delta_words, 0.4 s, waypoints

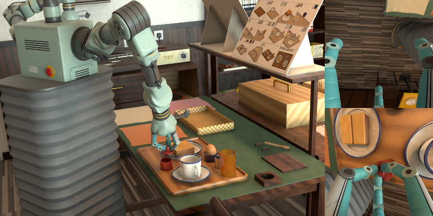R -18 609 1481, 9 92 38, -17 39 -90, 10, tips 0 -11 144, 13 5 145, -13 5 145. L -471 313 2230, 0 100 0, 79 0 -62, 142, tips 0 82 147, 71 -41 147, -71 -41 147. Base. Camera 702, -2 30 95, 100 6 0

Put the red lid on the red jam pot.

R left 7 down 6 near 7 tipaway 0 close 10t500500500i495499498m505499498 L right 0 B500500500
